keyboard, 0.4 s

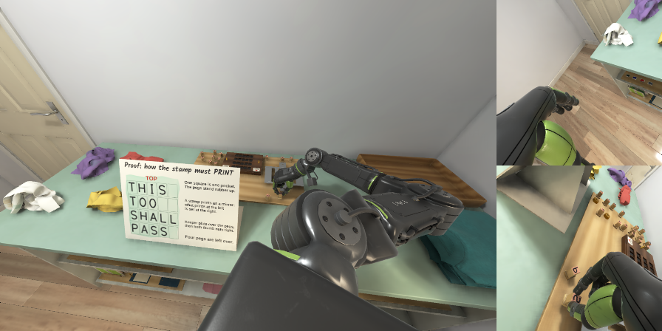R 142 558 476, 1 100 -1, -98 1 21, 1, tips 15 35 124, 16 59 125, 6 44 71, -10 40 63, -21 39 57. L -571 240 -69, 0 100 0, 87 0 -50, 96, tips 15 12 123, 21 -106 124, 4 -106 125, -13 -107 122, -28 -104 102. Base. Head -60 40. Camera 614, 0 65 76, 100 0 0

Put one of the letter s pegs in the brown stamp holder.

R> a27 r45 w32 x1 middle 0 0 -4 ring 0 0 -3 little 0 1 -3 L> s1
